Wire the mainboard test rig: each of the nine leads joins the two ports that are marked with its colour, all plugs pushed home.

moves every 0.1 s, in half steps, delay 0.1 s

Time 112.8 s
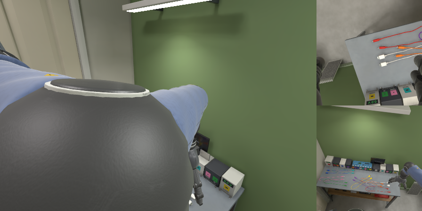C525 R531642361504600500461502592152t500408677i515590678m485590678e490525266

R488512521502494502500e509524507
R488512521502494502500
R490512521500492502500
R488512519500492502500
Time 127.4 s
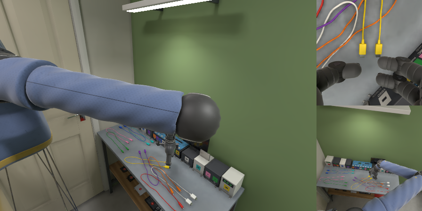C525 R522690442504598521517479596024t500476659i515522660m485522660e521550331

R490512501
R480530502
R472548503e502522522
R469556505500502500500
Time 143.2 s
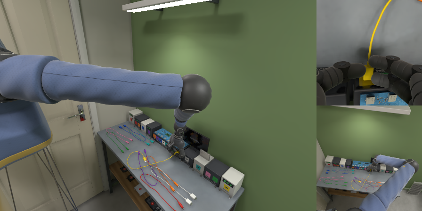C525 R533698463496598520435483574007t500483659i515509662m485515661e525545360

Rt500494500i500511499m500506500
Rt500497500i500505500m500503500
Ri500501500
R496494498m500499500
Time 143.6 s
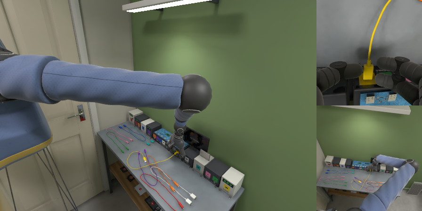C525 R533697463496598520435482574020t500478659i515521660m485521660e525545360

R493480491498500500500t500501500i500499500
R488466485496500500500
R470462481490498497500
R452466477484492496500
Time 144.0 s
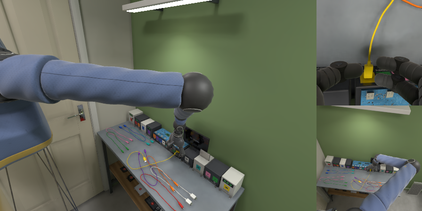C525 R531693461497598518435484574019t500479659i515520660m485520660e525543357

R437472485484476496500e500496518
R430476497488460497500t500497500i500503500m500503500e500502522
R431480503492452497500
R437480508494450499500t500498500i500502500
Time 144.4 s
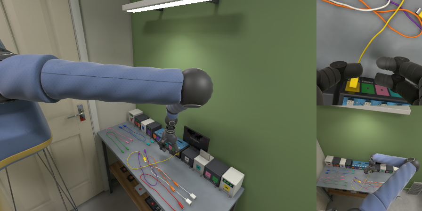C525 R518688458497600509420493559021t500477659i515521660m485521660e525541360

R437484508494450499500m500501500
R437484510496450498500
R439484508496452498500e498482540
R439482506496452498500e498484540
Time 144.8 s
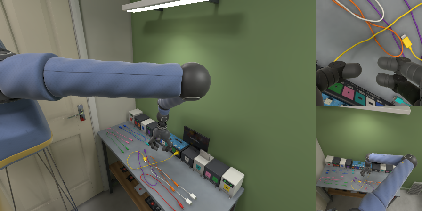C525 R505685460496600504403495526024t500476659i515522660m485522660e525538367

R437482508498450498500
R437484508498450498500
R439484508498452498500
R439484508498452498500
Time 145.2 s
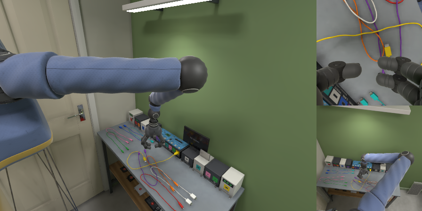C525 R492681461497600502401498488024t500476659i515522660m485522660e524534374

R441484508498454496500e497512526
R445484506498458496500
R455490503498466498500
R469490505500476500500
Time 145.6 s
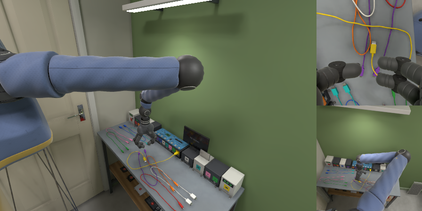C525 R481679463500600500410500457024t500476659i515522660m485522660e523534381

R484494502500488500500
R494496499
hold
hold
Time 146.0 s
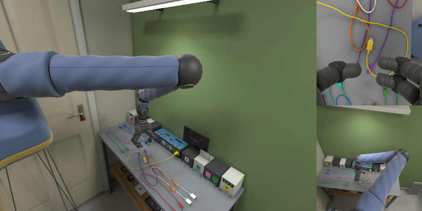C525 R478678463500600500414500449024t500476659i515522660m485522660e523534384

R498498500500512500500
R498500500500524500500
R498502498500536500500
R498504496500546500500
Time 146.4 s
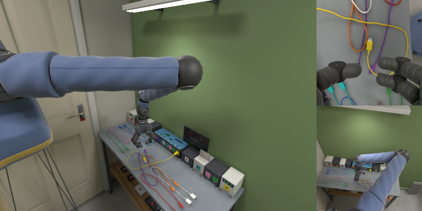C525 R478678463500600500408500460024t500476659i515522660m485522660e523535383

R498504496500550500500e501512492
R498504496500552500500
R498502498500552500500
R498504496500552500500
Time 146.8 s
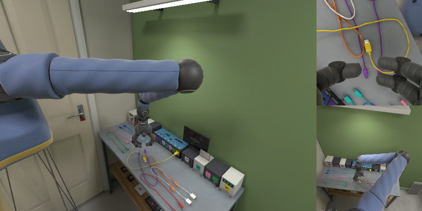C525 R478680462500600500400500498024t500476659i515522660m485522660e523537382

R498504496500552500500
R498504496500550500500e501512490
R500504496500552498500
R500504498500552498500
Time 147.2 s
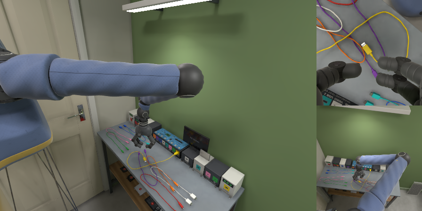C525 R479681461500600500407500536024t500476659i515522660m485522660e523541379

R498506496500552500500
R498504496500552500500
R500502496500552500500e501510490
R500504498500552500500
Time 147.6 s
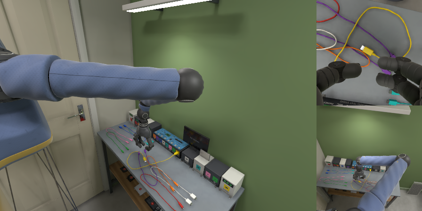C525 R479683461500600500428500570024t500476659i515522660m485522660e523544377

R498504498500550500500
R498504496500550500500
R500504496500552500500
R500504496500552500500e499514492
